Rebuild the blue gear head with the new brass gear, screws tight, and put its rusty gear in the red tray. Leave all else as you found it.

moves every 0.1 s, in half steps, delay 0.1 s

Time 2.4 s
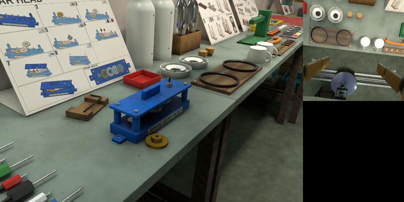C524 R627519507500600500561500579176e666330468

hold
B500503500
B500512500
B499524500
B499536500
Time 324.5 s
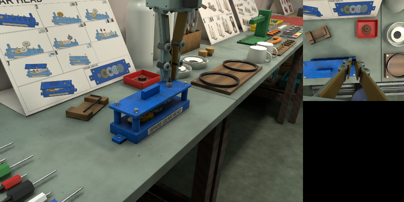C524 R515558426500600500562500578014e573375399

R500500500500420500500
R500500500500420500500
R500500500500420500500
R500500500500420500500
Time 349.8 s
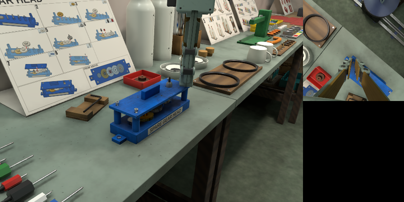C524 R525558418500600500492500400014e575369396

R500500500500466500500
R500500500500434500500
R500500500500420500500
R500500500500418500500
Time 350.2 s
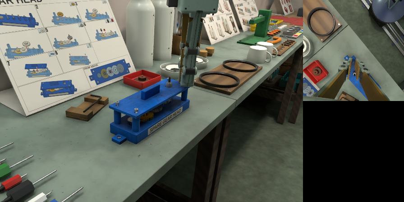C524 R525558418500600500525500403014e575369396

R500500500500420500500
R500500500500420500500
R500500500500420500500
R500500500500420500500
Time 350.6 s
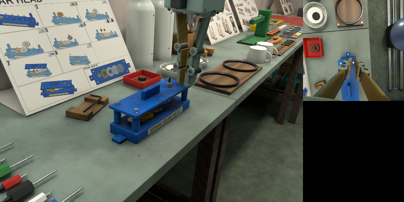C524 R525558418500600500576500435014e575369396

R500500500500418500500
R500500500500420500500
R500500500500420500500
R500500500500420500500
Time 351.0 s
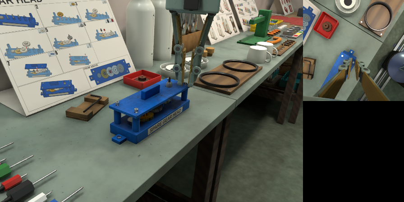C524 R525558418500600500600500491014e575369396

R500500500500418500500
R500500500500420500500
R500500500500420500500
R500500500500420500500
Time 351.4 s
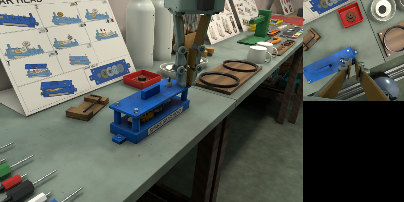C524 R525558418500600500587500550014e575369396

R500500500500418500500
R500500500500418500500
R500500500500420500500
R500500500500420500500
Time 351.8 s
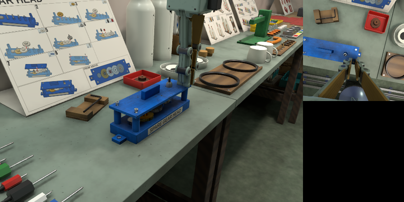C524 R525558418500600500542500591014e575369396

R500500500500420500500
R498500501500420500500
R498500501500420500500
R500500500500418500500
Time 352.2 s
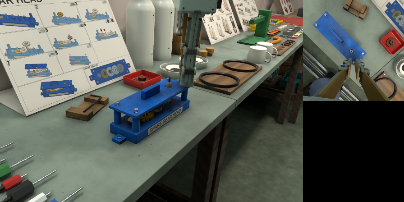C524 R525558418500600500482500598014e575369396

R500500500500420500500
R500500500500420500500
R500500500500420500500
R500500500501420502500
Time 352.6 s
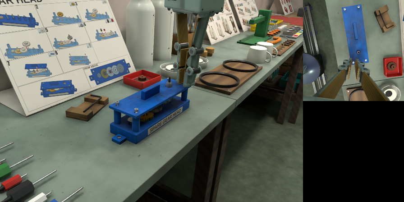C524 R525558418500600500429500570014e575369396

R500500500501420502500
R500500500500418500500
R500500500500420500500
R500500500500420500500
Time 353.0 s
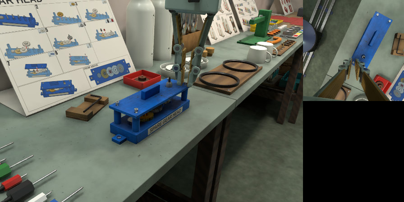C524 R525558418500600500401500516014e575369396

R500500500500420500500
R500500500500420500500
R500500500500420500500
R500500500500420500500
